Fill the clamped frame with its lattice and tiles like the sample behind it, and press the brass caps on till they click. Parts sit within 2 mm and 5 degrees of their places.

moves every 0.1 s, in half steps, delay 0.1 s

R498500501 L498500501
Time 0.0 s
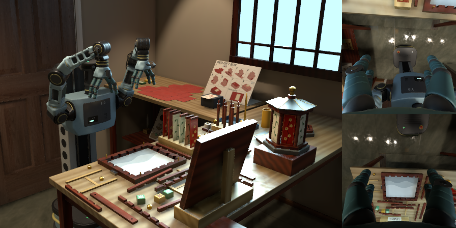C518 R420616694500600500569500573112t519434631i519566631m481566631r481434631e359599721 L464618757500600500432500427112t519566631i519434631m481434631r481566631e448596824

L498498501
L498496501
Re494490499 L499490503e502492499
L499486503e500484500
Re486478497 L499480503e501478502
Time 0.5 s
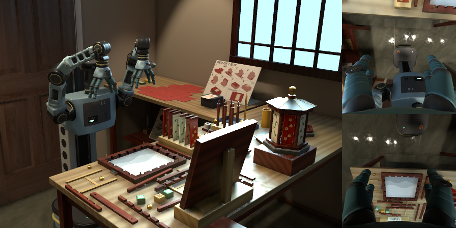C518 R420616694500600500568500573112t519434631i519566631m481566631r481434631e359599721 L465617757500600500432500427112t519566631i519434631m481434631r481566631e448596824

R498500504e485476495 L497476502e502476499
Re484472494 L498472501e502472499
Re481468493 L498468501e502468499
Re481462493 L499462503e502464499
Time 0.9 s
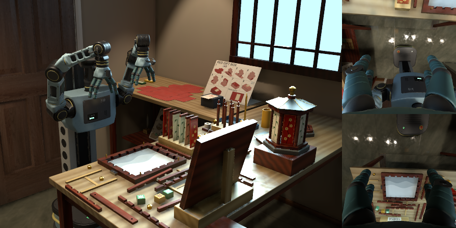C518 R420616694500600500568500573112t519434631i519566631m481566631r481434631e355593720 L465612757500600500432500427112t519566631i519434631m481434631r481566631e448590824

R498500501e481460493 L499458503e502460499
Re481456493 L499456503e502456499
Re483454492 L498454501e501452497
Re482452490 L498450501e500450500
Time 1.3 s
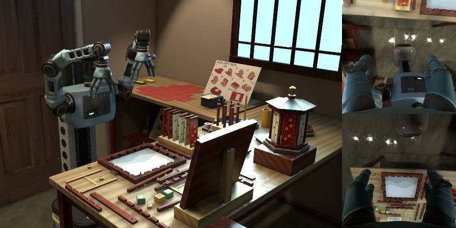C518 R420616694499600500568500573112t519434631i519566631m481566631r481434631e353587720 L465606757500600500432500427112t519566631i519434631m481434631r481566631e448585824

Re483450489 L497448502e499448498
Re485450491 L497446502e501448497
Re487452492 L499444503e501448497
Re489452490 L499442503e501450494
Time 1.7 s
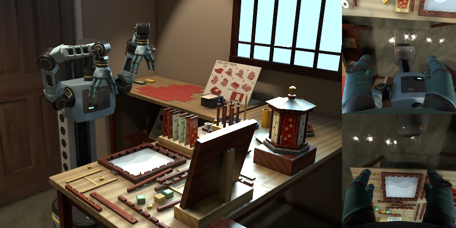C518 R420616694500600500568500573112t519434631i519566631m481566631r481434631e349579718 L464597757500600500432500427112t519566631i519434631m481434631r481566631e448576824

Re490454488 L499442503e501450494
Re490456485 L498444501e501450494
Re492456484 L498444501e499450496
Re493458483 L499444503e501450497
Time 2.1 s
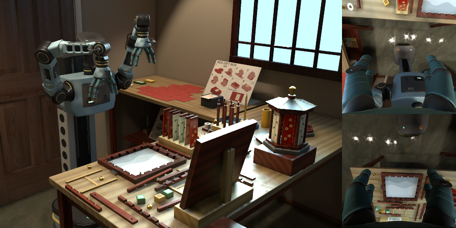C518 R420616694500600500568500573112t519434631i519566631m481566631r481434631e347570716 L464587757500600500432500427112t519566631i519434631m481434631r481566631e448567823

Re493458483 L499446503e501450497
R499498503e496458483 L499448503e502450499
Re496458483 L499450503e502448499
Re499458484 L499452503e501448502
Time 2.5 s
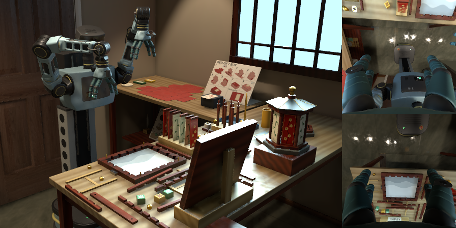C518 R420616694500600500568500573112t519434631i519566631m481566631r481434631e346563714 L465577757500600500432500427112t519566631i519434631m481434631r481566631e448558823

Re499458484 L497456502e502448503
Re500460486 L497460502e502452503
Re501468487 L498464504e501458502
Re501474487 L499468503e502466499
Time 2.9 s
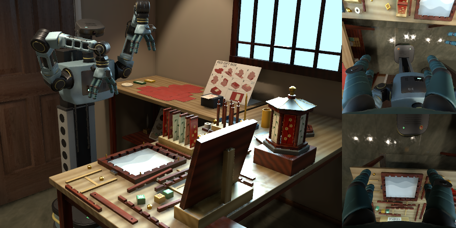C518 R420616694500600500568500573112t519434631i519566631m481566631r481434631e346556711 L464570757500600500432500427112t519566631i519434631m481434631r481566631e448549824

Re501480490 L499472503e501474497
R499496503e502484492 L499476503e501478497
Re501488494 L499480503e501484497
L499486503e501488497
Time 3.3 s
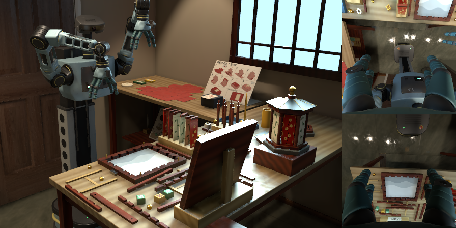C518 R420616694500600500568500573112t519434631i519566631m481566631r481434631e346551709 L465565757500600500432500427112t519566631i519434631m481434631r481566631e448544824

hold
hold
hold
hold
L497498502 B502501503
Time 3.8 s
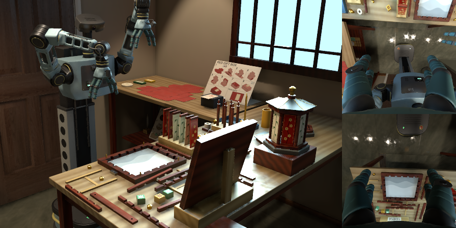C518 R420616694500600500568500573112t519434631i519566631m481566631r481434631e346550709 L465564757500600500432500427112t519566631i519434631m481434631r481566631e448542824

B509503510
B517506520
B526509530
B534512539
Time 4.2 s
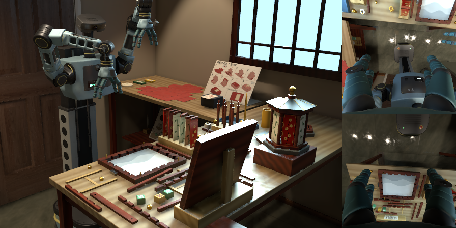C518 R428616694500600500565500576112t519434631i519566631m481566631r481434631e352550706 L470564759500600500435500424112t519566631i519434631m481434631r481566631e451542824

B541514546
B546516553
L501498504 B550519558
B553520562
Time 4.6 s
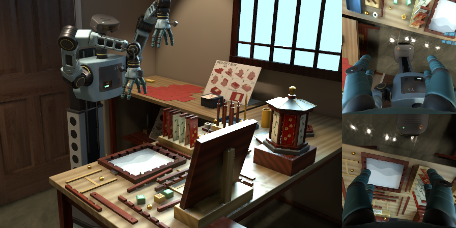C518 R463616696500600500554500584112t519434631i519566631m481566631r481434631e382550698 L494564766500600500446500416112t519566631i519434631m481434631r481566631e464542828

B555521564
R499498506 B555521565
B554521564
B552520561
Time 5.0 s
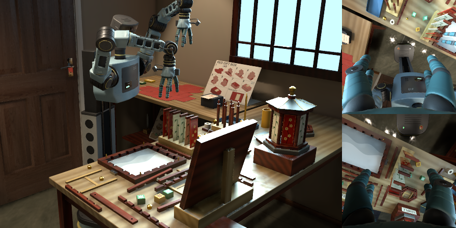C518 R505616707500600500536500593112t519434631i519566631m481566631r481434631e425550693 L524564781500600500464500407112t519566631i519434631m481434631r481566631e481542837

B549518557
B544516551
B537513544
B530511535
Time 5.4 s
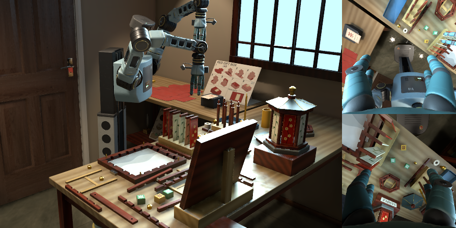C518 R540616722499600500521500598112t519434631i519566631m481566631r481434631e464550695 L546564799500600500479500402112t519566631i519434631m481434631r481566631e495542847

B523508526
B514505517
B506502507
hold
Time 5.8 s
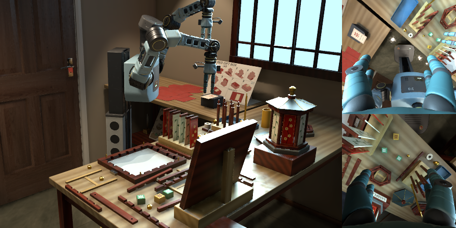C518 R554616731500600500514501599112t519434631i519566631m481566631r481434631e483550699 L554564808500600500486500401112t519566631i519434631m481434631r481566631e501542853

hold
hold
hold
hold
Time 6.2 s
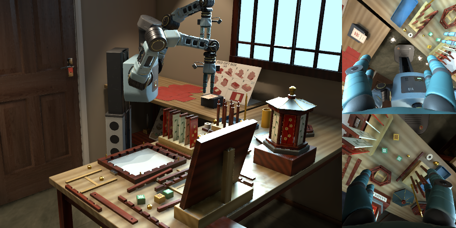C518 R553616730500600500514500599112t519434631i519566631m481566631r481434631e484550699 L553564807500600500486500401112t519566631i519434631m481434631r481566631e501542853

hold
hold
hold
R496500493500502500500t500512500i500488500m500488500r500512500
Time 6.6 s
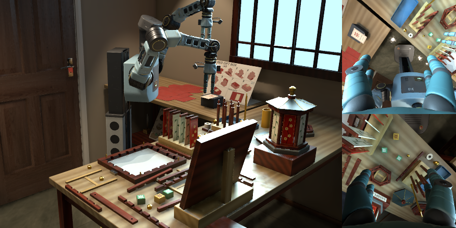C518 R553616731500600500514500599112t519434631i519566631m481566631r481434631e484550699 L553564807500600500486500401112t519566631i519434631m481434631r481566631e501542853

R493504483500506500500e499512479
R486512461500512500500t500511499i500489499m500489499r500511499e490524456
R477518436500522500500t500510499i500490499m500490499r500510499e481542431
R465528403500534500500t500512500i500489500m500489500r500511500e468564407
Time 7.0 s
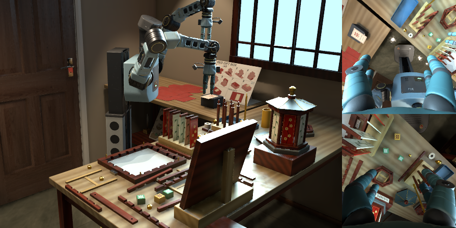C518 R552617726500600500518500598090t519447631i519553631m481553631r481447631e483552696 L553564808500600500486500401112t519566631i519434631m481434631r481566631e501542853

R458536377500548500500t500513500i500488500m500488500r500512500e457590390
R453542359500560500500t500513500i500488500m500488500r500512500e446616385
R450546346498570501500t500512500i500488500m500488500r500512500e442638392
R449548342498578501500t500512500i500488500m500488500r500512500e439650411
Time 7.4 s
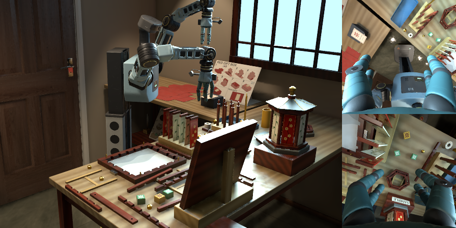C518 R545623705500600501546499589060t519464631i519540631m481540631r481460631e475566678 L553564807500600500486500401112t519566631i519434631m481434631r481566631e501542853

R448548340498584501500t500512500i500488500m500488500r500512500e439652432
R448546340497588502500t500511500i500488500m500488500r500512500e444642455
R445546340497592502500t500505500i500488500m500488500r500512500e448620475
R444548338498594504500t500504500i500494500m500494500r500506500
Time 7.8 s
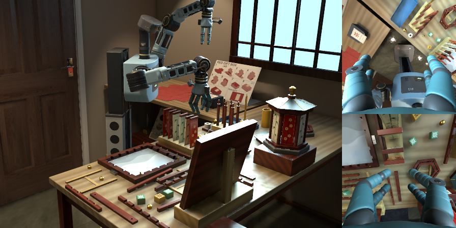C518 R537632677501600502582498557032t519478631i519526631m481526631r481474631e464592664 L553564807500600500486500401112t519566631i519434631m481434631r481566631e501542853

R444548338497594502500t500501500i500499500m500499500r500501500
R444548338497592502500t500506499i500493498m500493498r500507498
R445546340497590502500t500501500i500499500m500499500r500501500
R446550341497588502500t500504499i500492498m500492498r500508498
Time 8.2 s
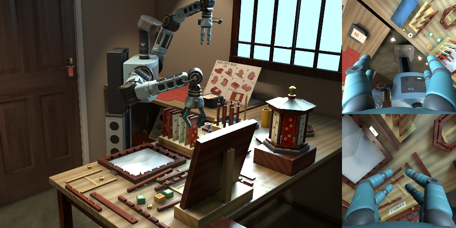C518 R528640649501600502600499504021t519482631i519519631m481519631r481481631e456607663 L553564807500600500486500401112t519566631i519434631m481434631r481566631e501542853

R449556345497584502500t500498501i500501501m500501501r500499501
R450570351497580502500
R453582363496574501500
R462594387496562501500t500499500
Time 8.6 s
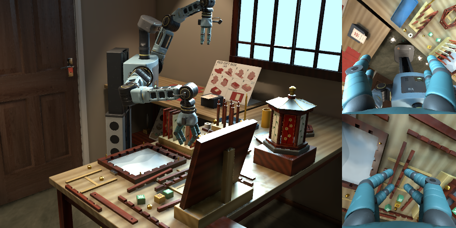C518 R519651622500600502590501456022t519481631i519519631m481519631r481481631e456608663 L553564807500600500486500401112t519566631i519434631m481434631r481566631e501542853

R471598416496550501500
R480586448496538501500
R490568473494526499500
R496544491 L498500504
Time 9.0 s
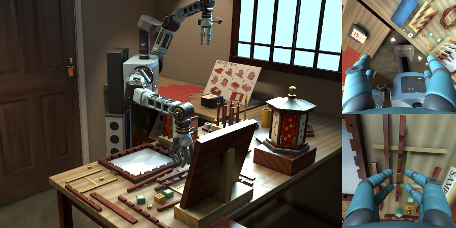C518 R514668608499600502573502432023t519480631i519520631m481520631r481481631e462605663 L553564807500600500486500401112t519566631i519434631m481434631r481566631e501542853

R499526498
hold
hold
hold
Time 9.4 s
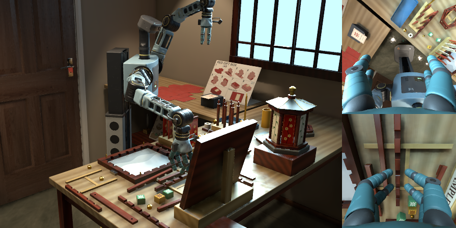C518 R514673607500600500570500429023t519480631i519520631m481520631r481480631e463605663 L553564807500600500486500401112t519566631i519434631m481434631r481566631e501542853

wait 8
R496496505
hold
R496496505
hold
